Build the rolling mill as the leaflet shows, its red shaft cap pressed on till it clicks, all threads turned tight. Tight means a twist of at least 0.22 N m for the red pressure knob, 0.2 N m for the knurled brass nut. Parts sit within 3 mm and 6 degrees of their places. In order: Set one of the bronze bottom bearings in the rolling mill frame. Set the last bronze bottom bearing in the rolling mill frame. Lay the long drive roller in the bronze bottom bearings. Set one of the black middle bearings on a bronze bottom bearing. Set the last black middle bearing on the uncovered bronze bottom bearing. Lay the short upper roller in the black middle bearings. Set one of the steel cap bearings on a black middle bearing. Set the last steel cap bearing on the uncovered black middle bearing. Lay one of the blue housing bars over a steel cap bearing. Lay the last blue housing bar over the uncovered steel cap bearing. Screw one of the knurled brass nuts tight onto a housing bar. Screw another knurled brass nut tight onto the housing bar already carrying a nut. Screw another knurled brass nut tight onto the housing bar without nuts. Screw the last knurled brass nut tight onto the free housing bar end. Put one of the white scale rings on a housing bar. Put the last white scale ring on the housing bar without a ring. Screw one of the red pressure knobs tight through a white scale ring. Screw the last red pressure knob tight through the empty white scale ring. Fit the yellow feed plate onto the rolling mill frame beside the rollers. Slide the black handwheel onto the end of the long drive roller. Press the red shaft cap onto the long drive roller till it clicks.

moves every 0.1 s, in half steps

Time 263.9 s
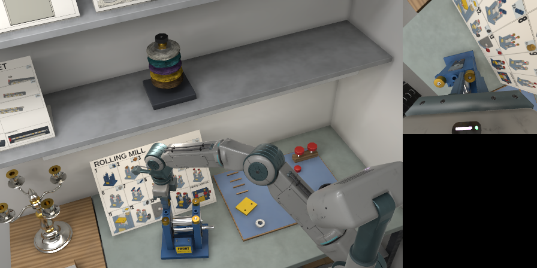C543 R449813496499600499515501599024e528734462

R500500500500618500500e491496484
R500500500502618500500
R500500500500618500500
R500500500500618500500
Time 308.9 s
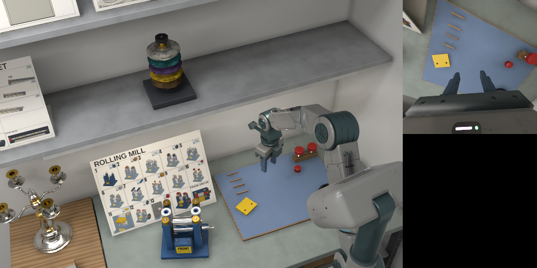C543 R545820542499600500568501574047e578715474

R591526594502482500500
R589524593502482500500
R587524593502482500500
R587524595500482500500
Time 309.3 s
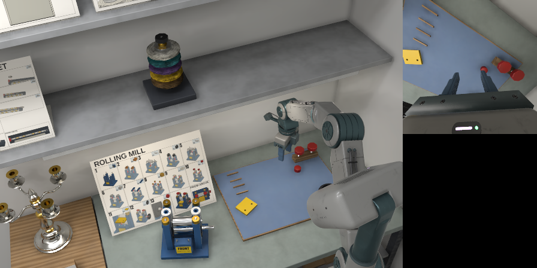C543 R563825561499600500558501582050e586726485

R587526595500482500500
R579524585502484500500
R565522570502488498500
R545520548502492498500
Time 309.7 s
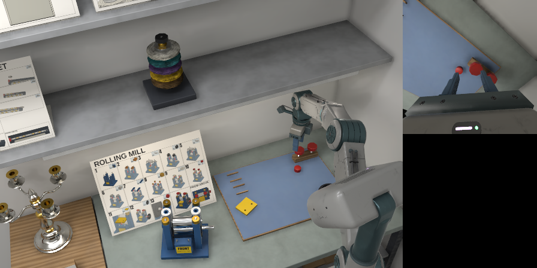C543 R578830578499600500549501587050e593741495

R522522525
R506520509
R502512502
R500506502
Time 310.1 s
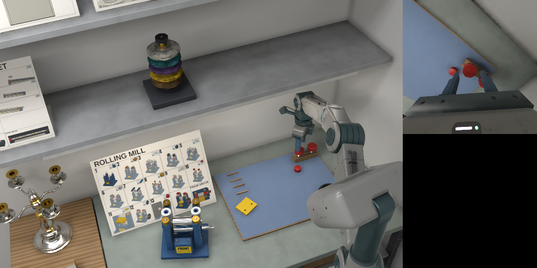C543 R580833580499600500548500588050e594746498

R500502500
hold
hold
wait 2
R498508498500498500500
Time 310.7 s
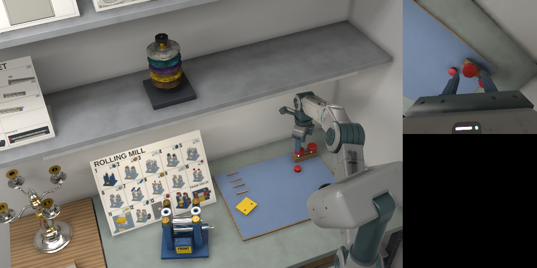C543 R580834580499600501548500588050e594746498

R498518498
R498532498
R500540500
R500536500
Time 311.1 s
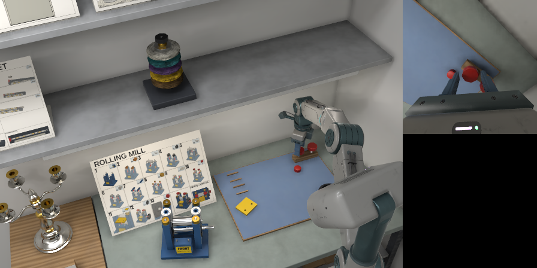C543 R580840579499600500548500588050e594748499

R500524500
R500512500
hold
R500502500
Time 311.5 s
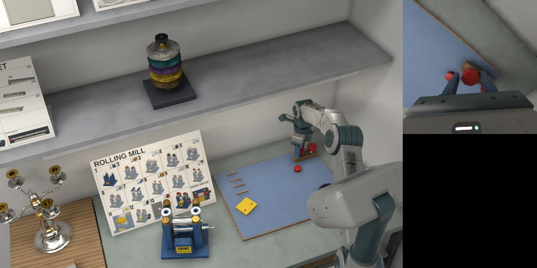C543 R580843579499600501548500588050e594750499

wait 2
R500500500500500500460
R500500500500500500460
R500500500500500500460
R500500500500500500490
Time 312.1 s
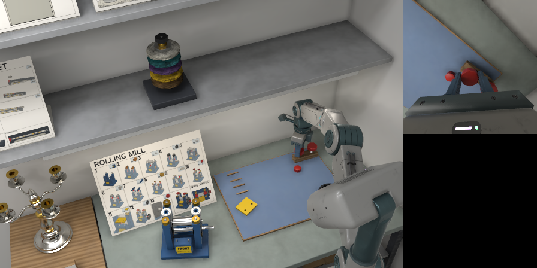C543 R580843579499600500548500588038e594750499

R500490500500500500490
R500474500500500500490
R500446498
R499420496500498500500
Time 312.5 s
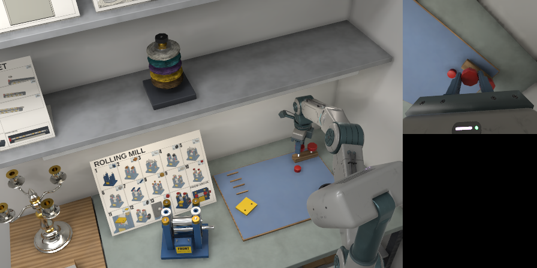C543 R580838579499600500548500588038e594747498

R493408482500490500500
R483412464500482500500
R470432435498468500500
R458452406498454500500
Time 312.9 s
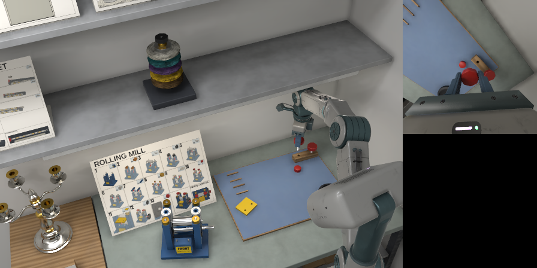C543 R575820570499600500532500595038e594734491

R450466386500444502500
R445468377500440502500
R444470374500438500500
R442472374498438500500
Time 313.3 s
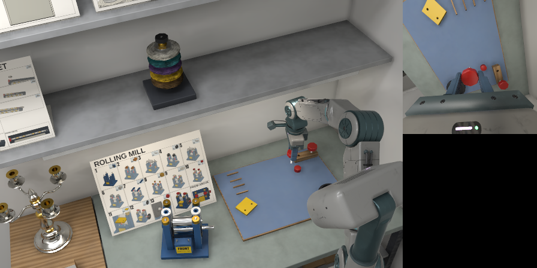C543 R564814546499600501491499600038e594716475

R442472374498438500500
R444470374498438500500e499446422
R439468378500436500500
R430468382500432502500
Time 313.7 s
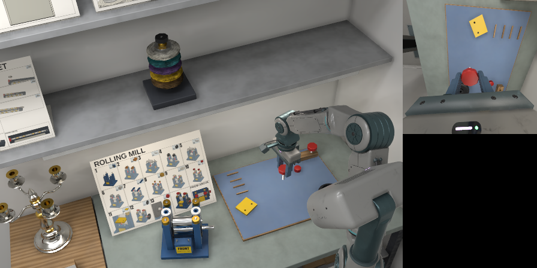C543 R553808520499600501450499586038e593704459

R418468390498428502500
R408466400498426500500
R397464414498424500500
R386462428500422500500
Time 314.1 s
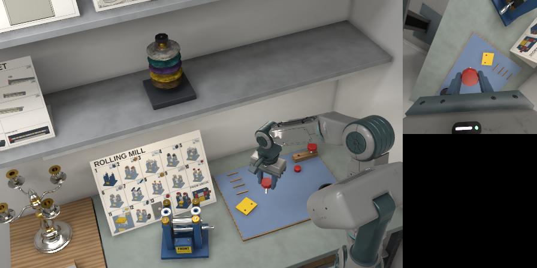C543 R534801501500600500413500550038e589698448

R377464443500422502500
R372464458500422502500
R368464467498422502500
R367464473500424500500
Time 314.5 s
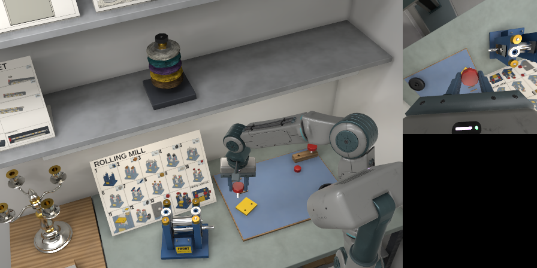C543 R508794492499600499400499497038e582701454

R368466475500424500500
R370466476500426502500
R382474478500432502500
R402486482502444502500
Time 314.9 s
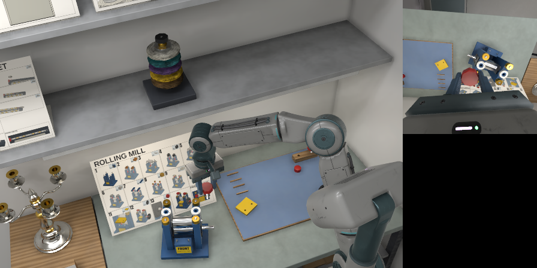C543 R486788488500600499411499454038e569710465

R431512486502460500500
R457544491500476500500
R478560498500488502500
R492554500
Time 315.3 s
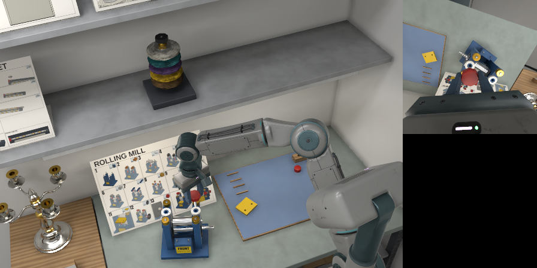C543 R475796486499600499423499436038e560717470

R500534500
R500518498500500500500
R500508500
hold
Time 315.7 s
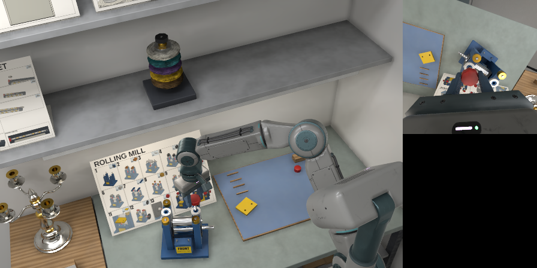C543 R475800486499600499423499436038e559719471

R502500500
hold
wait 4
R500500500
R500504500
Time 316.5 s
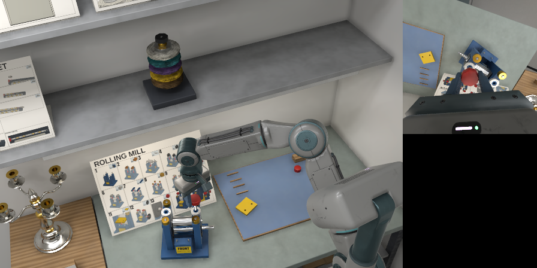C543 R475800486499600499423499436038e559719471

R500506500502500500500
R500508502
R500508502
R500510502
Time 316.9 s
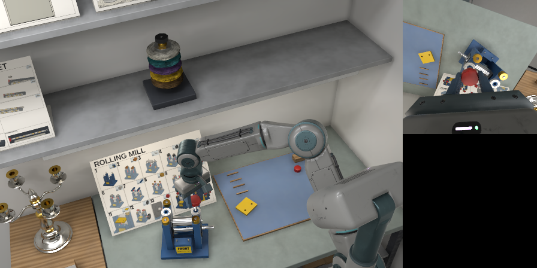C543 R475802486499600500423500436038e559719472

R500512500
R500512498
R500512498
R500510500
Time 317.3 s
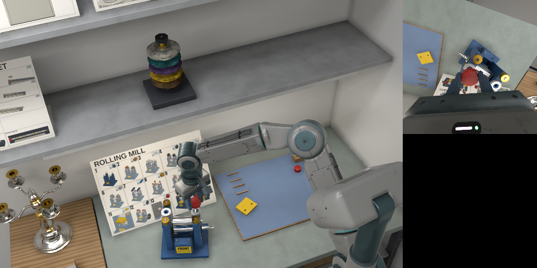C543 R475804486499600500423500436038e558720472

R500510500
R500510500
R500512500
R500512500
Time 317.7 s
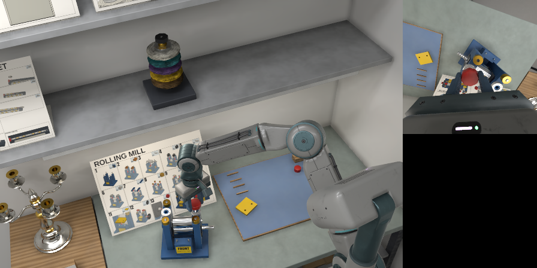C543 R475807486499600500423499436038e558721473

R500512500
R500510500
R500508500
hold
hold
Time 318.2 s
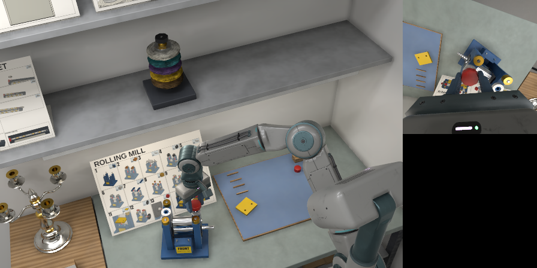C543 R475808486499600500423499436038e557721473

R500504498500546500500
R500500498500592500500e492486480
R500500498500616500500
R500500500500618500500
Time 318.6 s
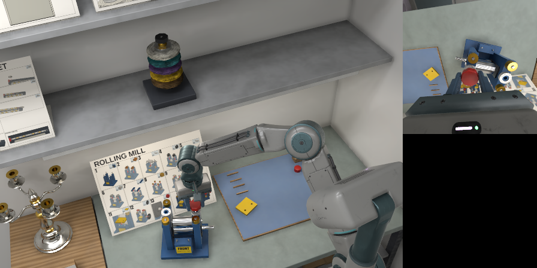C543 R475808486499600500402499480038e556719470

R500500500500620500500
R500500500500620500500
R498500500500618500500
R498500500500618502500
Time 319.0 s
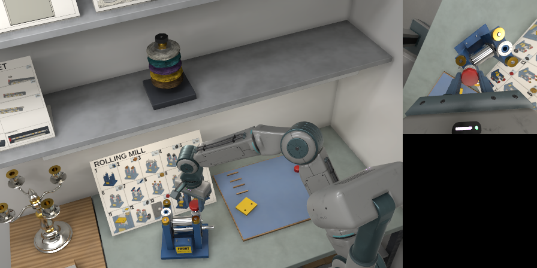C543 R475808486500600500419500559038e553715463

R498500500500618502500
R498500500500618502500
R500500500500618502500
R500500500500618500500
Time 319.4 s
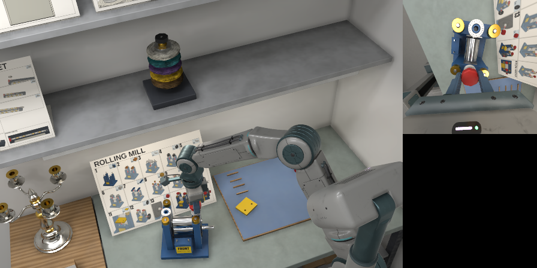C543 R475808486500600500478500598038e549713457

R500500500500618500500
R500500500500618500500
R500500500500618500500
R500500500500618500500
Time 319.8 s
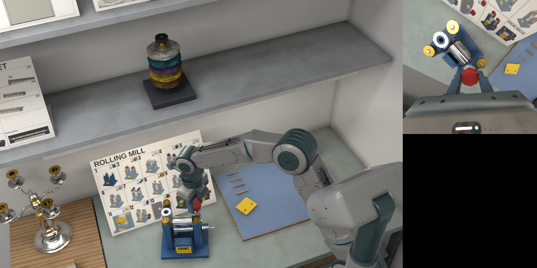C543 R475808486500600500565500576038e546711451

R500500500500618500500
R500500500500618500500
R500500500502618500500
R500500500502618500500
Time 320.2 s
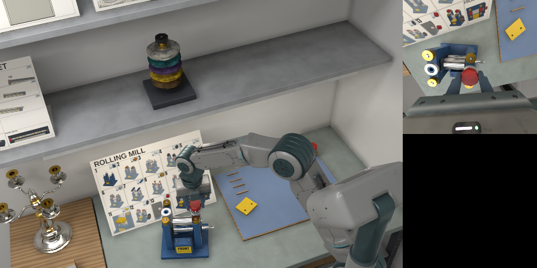C543 R475808486500600500599501515038e543711446

R500500500500618500500
R502500500500618500500
R502500500502618500500
R502500500502618500500
